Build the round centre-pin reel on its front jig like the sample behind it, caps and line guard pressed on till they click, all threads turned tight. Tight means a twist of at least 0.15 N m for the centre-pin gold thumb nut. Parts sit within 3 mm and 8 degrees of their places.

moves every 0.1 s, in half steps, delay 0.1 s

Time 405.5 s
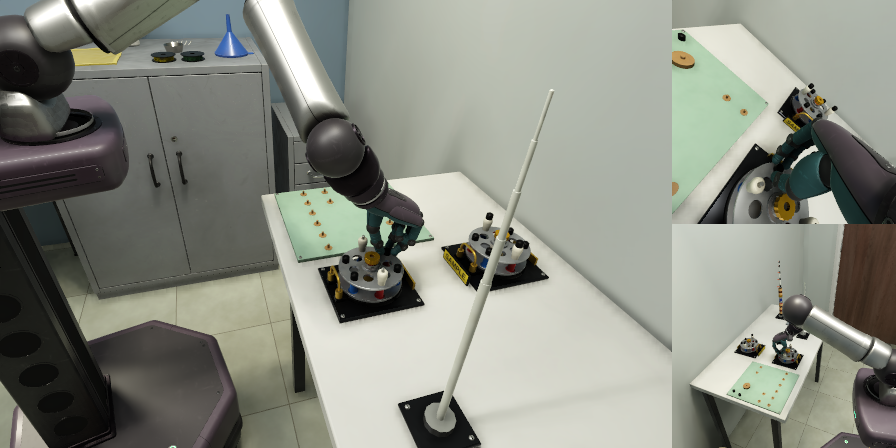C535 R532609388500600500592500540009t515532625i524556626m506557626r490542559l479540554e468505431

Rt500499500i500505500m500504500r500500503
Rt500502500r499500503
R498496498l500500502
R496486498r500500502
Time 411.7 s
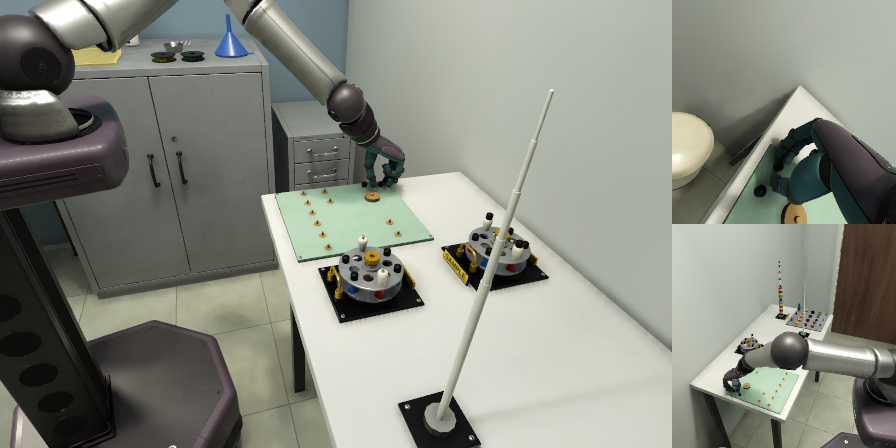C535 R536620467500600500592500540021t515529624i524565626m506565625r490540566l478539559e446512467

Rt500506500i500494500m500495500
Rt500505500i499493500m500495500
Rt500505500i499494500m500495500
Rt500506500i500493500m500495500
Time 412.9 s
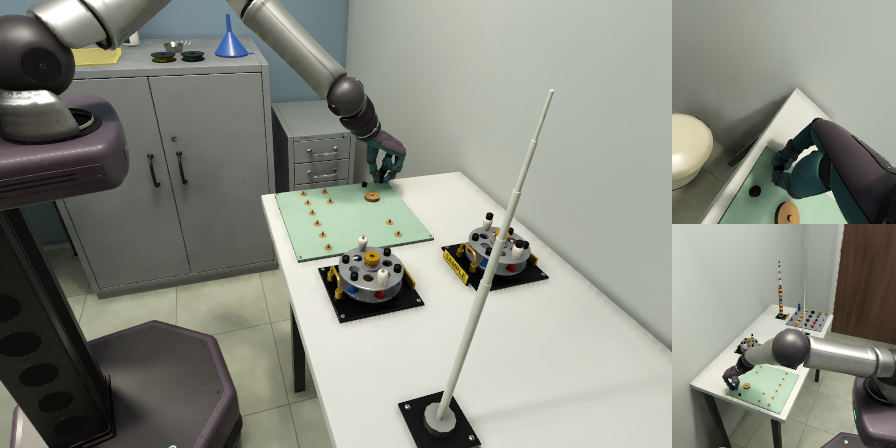C535 R536615466500600500592500540005t514535625i524552626m506556625r490540562l479540556e445508466

R490422387i500500499
R487438370
R486450362e518460451
R486460358
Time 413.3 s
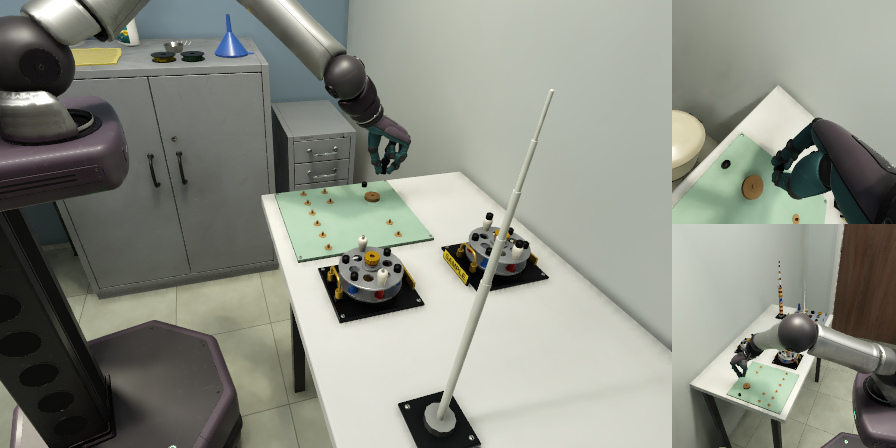C535 R535603451500600500592500540005t514534625i524552626m506556625r490541560l479540555e444498460

R487466354
R487474354
R487478352e539488439
R485484352e543496440
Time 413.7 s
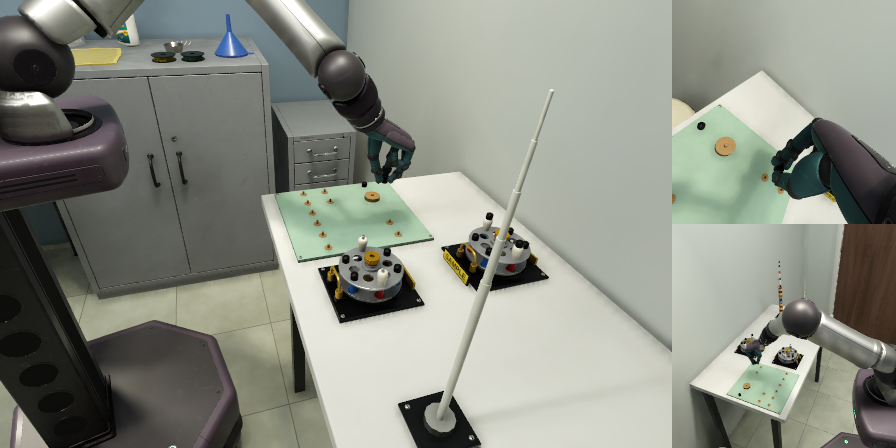C535 R533598432500600500592500540005t514534625i524552626m506556625r490541560l479540555e449494452

R485486352
R485490352
R485494352
R485498352e551516422
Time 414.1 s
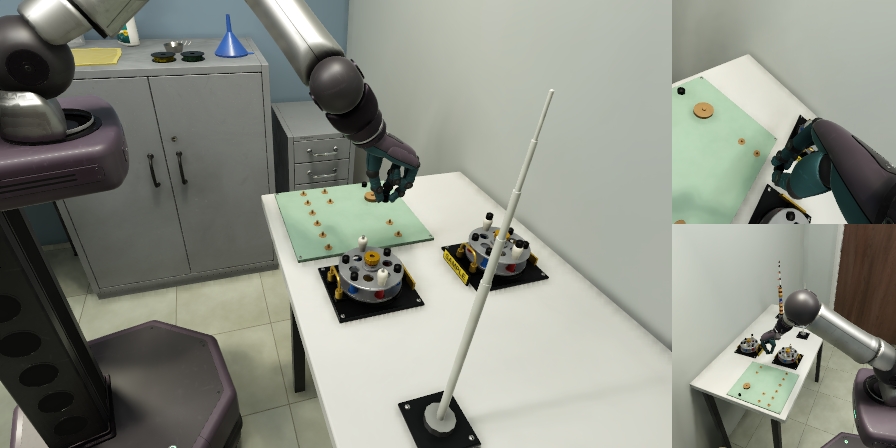C535 R531595406500600500592500540005t514534625i524552626m506556625r490541560l479540555e455493442

R487502352e551522420
R487508354t503507498i500500499e550528416
R486514362e548532416
R487524392
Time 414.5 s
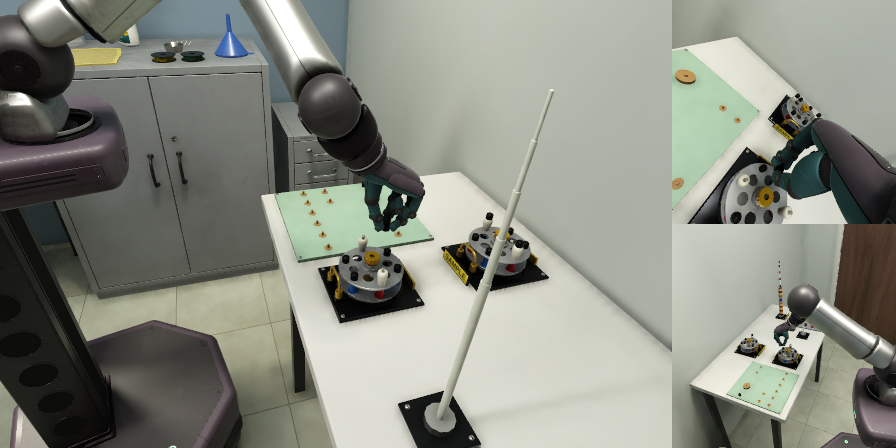C535 R529595383500600500592500540005t514534625i524552626m506556625r490541560l479540555e463496429

R490532427
R495526463
R497516484
hold
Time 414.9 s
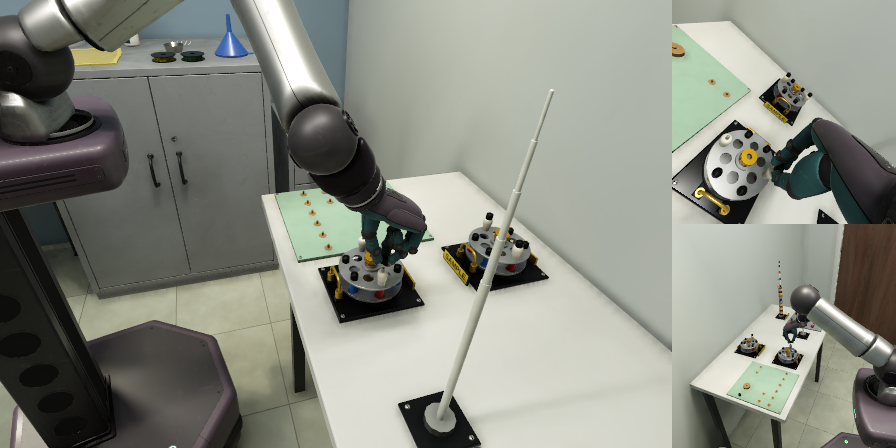C535 R528599369500600500592500540005t515535625i524552626m506556625r490541560l479540555e469500419

hold
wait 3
R498498502
R498498504
hold
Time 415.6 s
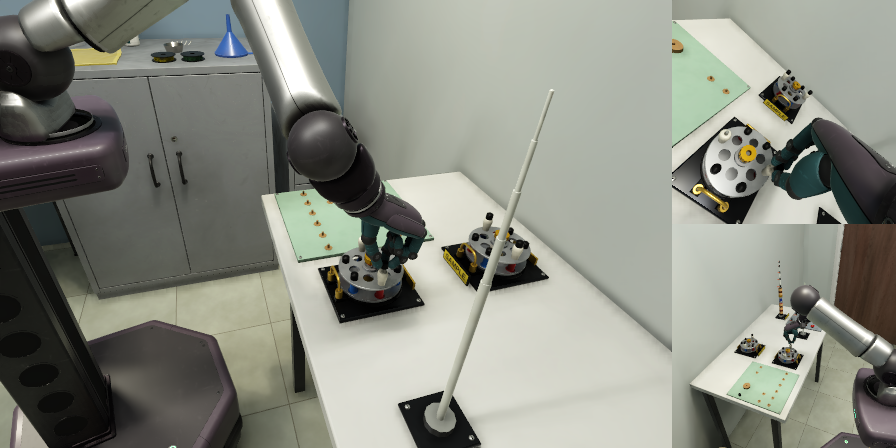C535 R528600369500600500592500540005t515535625i524552626m506556625r490541560l479540555e469501419

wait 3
R498500500
R498502502i499499499m500499500
R498506502
R498510502
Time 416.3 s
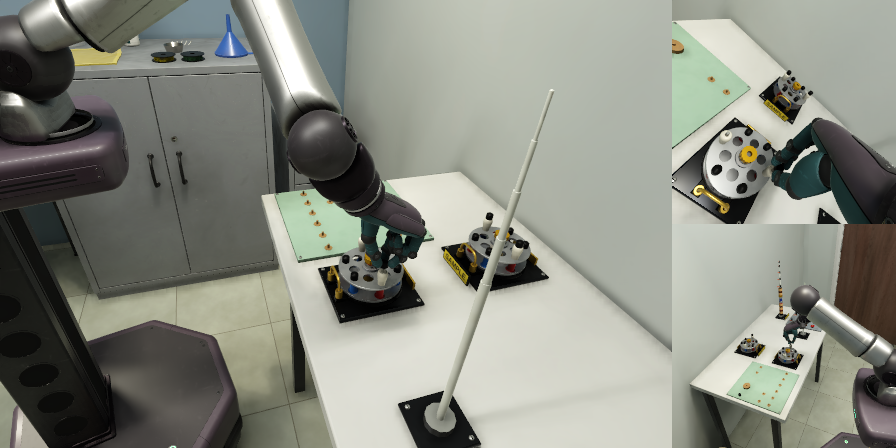C535 R528600369500600500592500540005t515535625i524552626m506556625r490541560l479540555e469501419

R498512502
R498512500
R498508500
hold
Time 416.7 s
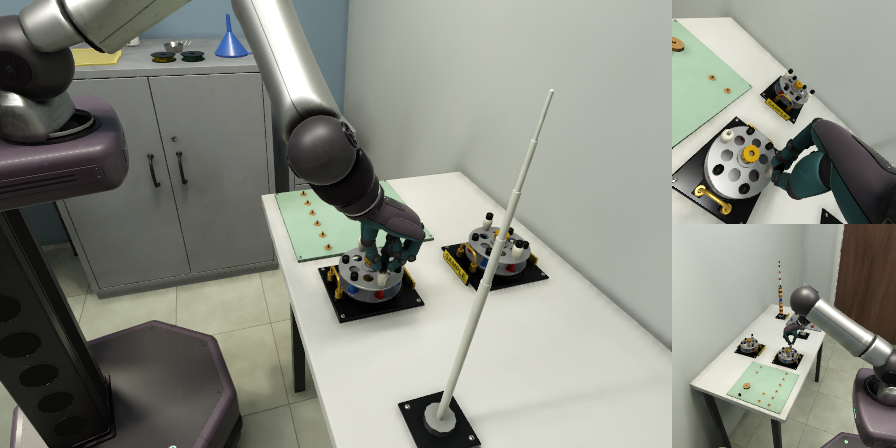C535 R528602369500600500592500540005t515534625i523553626m506556625r490541560l479540555e470502419

hold
hold
Rt501504499i500499500
Rt500499500i500501500m500499500
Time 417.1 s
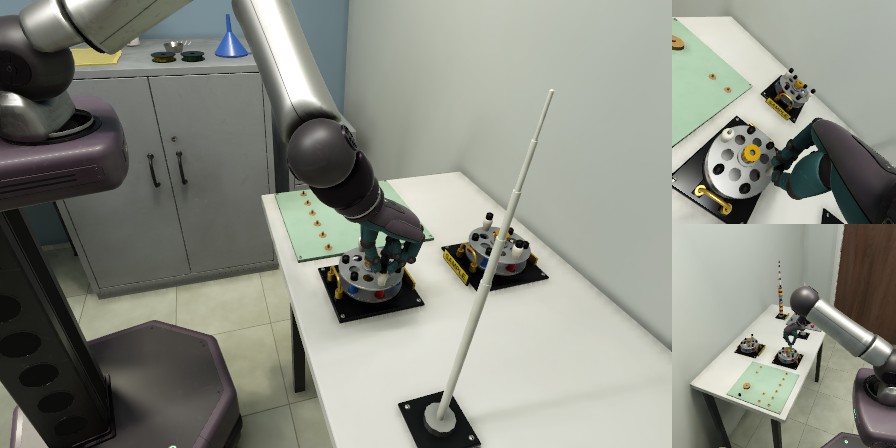C535 R528603369500600500592500540005t515535625i523552626m506556625r490541560l479540555e470502419

Rt500498500i500502501m500502500
Rt500496500i499505501m500505500
Rt501495500i500512500m500508500r500500501l500500501
Rt501496500i500511499m500505500r500499503l500500502
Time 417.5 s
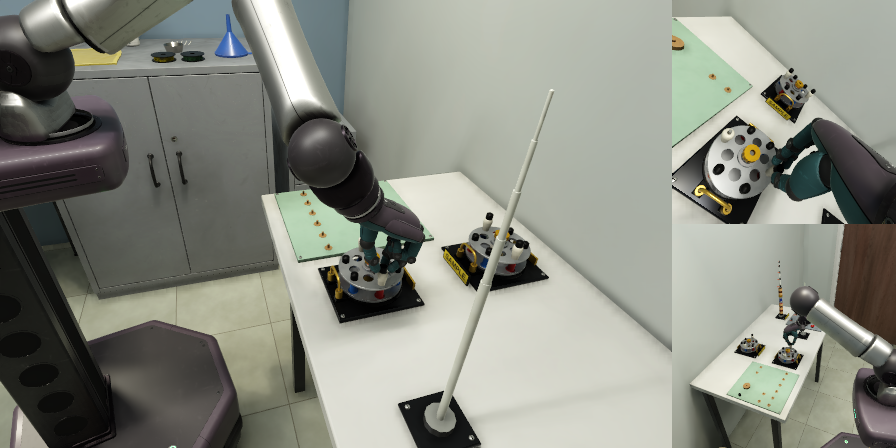C535 R528603369500600500592500540010t514532625i523555627m506558625r490541560l479540555e470502419

Rt500501499i500505498m500502500r500498503l500500503
Ri500500499r500499503l500500502
R496490500t500503500m500499500l500500502
R494478497r500500502
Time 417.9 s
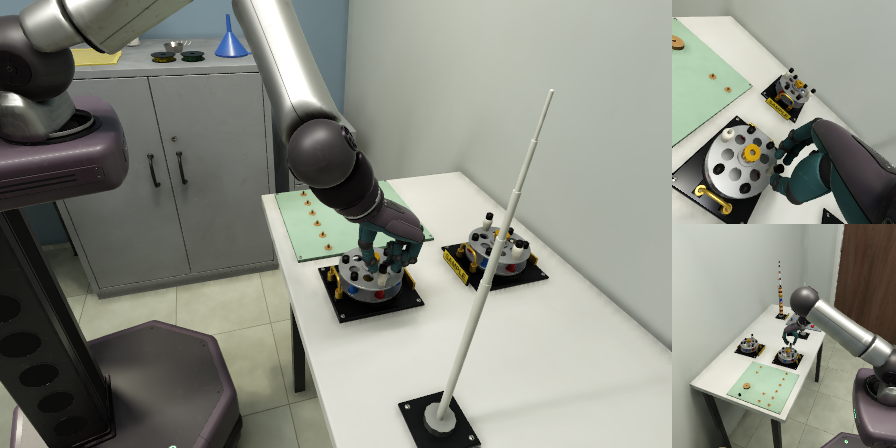C535 R528603369500600500592500540019t515530624i523563626m506563625r490540563l478540557e470502419

R494472497t500504500i501495500m500495500r500501502l501499502
R494476497t500505500
Rt500505500i500494500m500495500
Rt500505500i500494500m500495500
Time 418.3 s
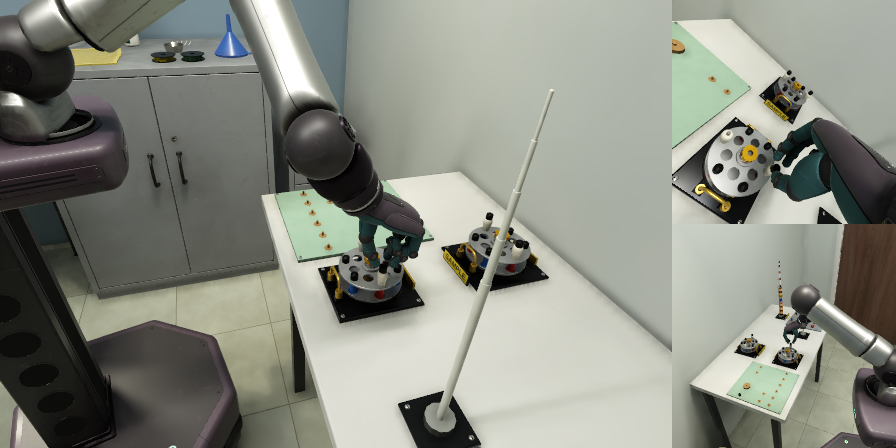C535 R527600369500600500592500540010t515534624i524559626m506559625r490540566l479539560e469500419

Rt500505500i500494500m500495500
Rt500505500i500494500m500495500
Rt500505500m500496500
R498500500t500505499i499496499m500497499r500500499l500500499
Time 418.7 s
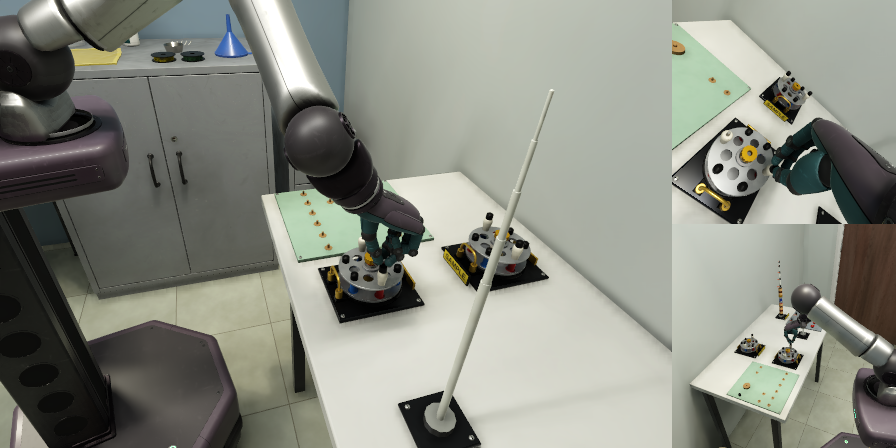C535 R527599369500600500592500540000t515540625i524552626m506553626r490540566l479539560e468499419

R498504500t501508497i498495498m500496498r500500497l500500498
R498506500t500506498i499497499l501500497
R498512500t500504499i500498499m500498499r500500497
R496522500r500501498l500501498
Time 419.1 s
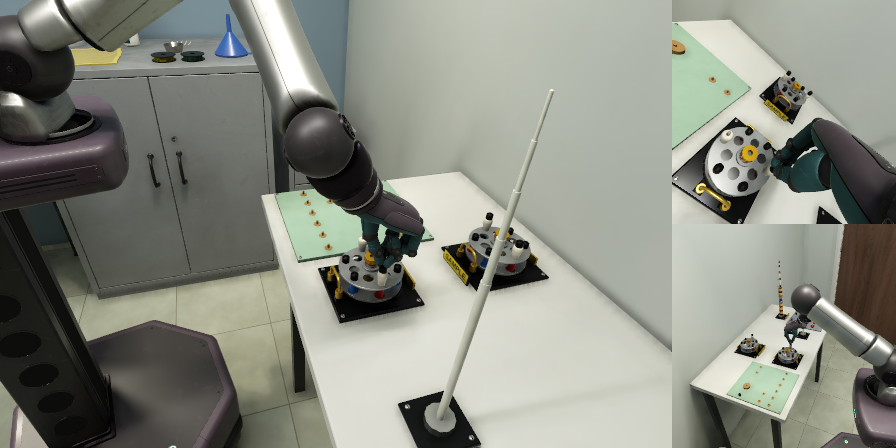C535 R527600369500600500592500540000t515542624i524550626m506551625r490540564l479539558e469500419

R494530497
R492538497t501506498i499497499m500498500
R490540497t501511496i498495498m500497499r500500498l500501499e514526497
R494538501t500508497m500499500r500500497l501501498
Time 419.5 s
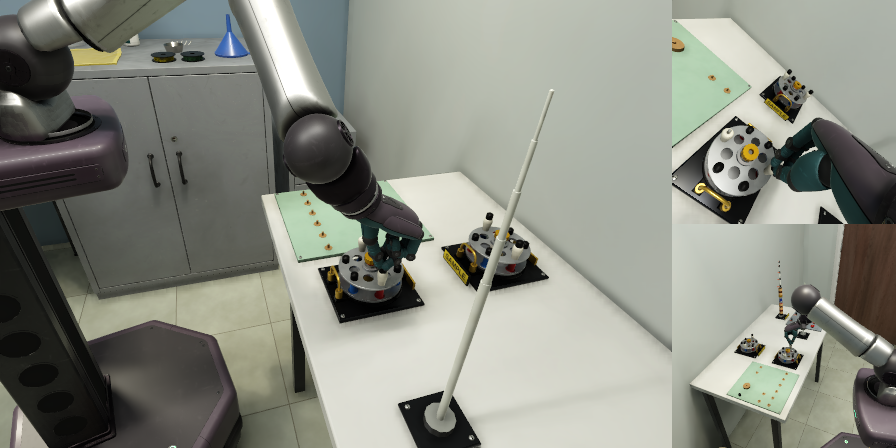C535 R527601368501600500592499540000t516542625i524550626m506548623r490541562l478540556e469501418

R494536501r500501498
hold
hold
R496510502
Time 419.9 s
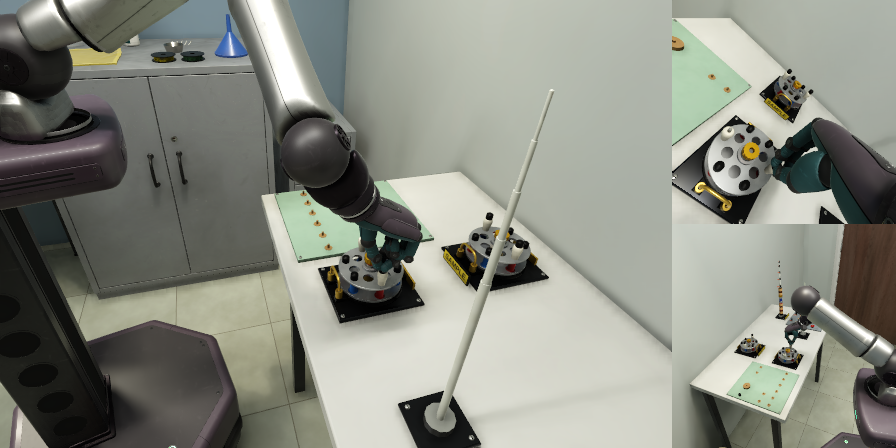C535 R527602369502600500592498540000t516541625i524550625m506547622r490542560l479541554e470502418

R500488504
R501472514
R499458530
R498456568e465464553
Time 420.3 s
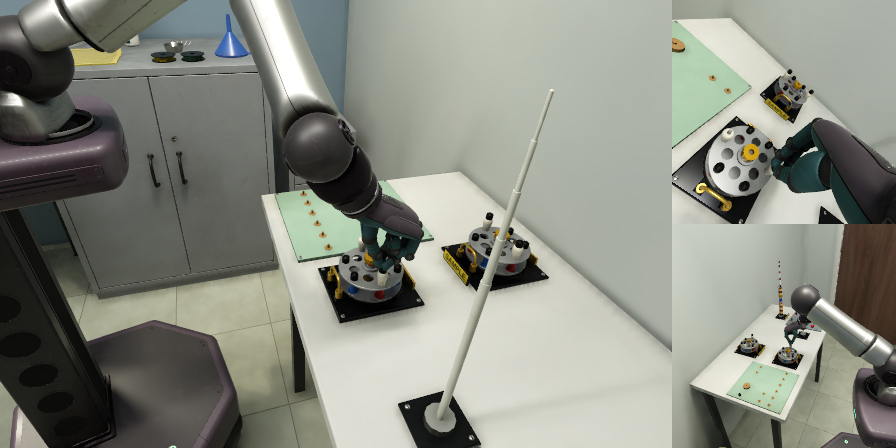C535 R527600369500600500592500540000t516542624i524550625m506548624r490542560l479541554e469500419

R495464602i499497499e455464576
R494478632t500503499i500501500m500503501r500499501l500499501e448466592
R495486648t499493500i500508500m500510501r500498503l500498503e442468593
R494494654t499487500i501513500m500515501r500498504l500499504e440472591
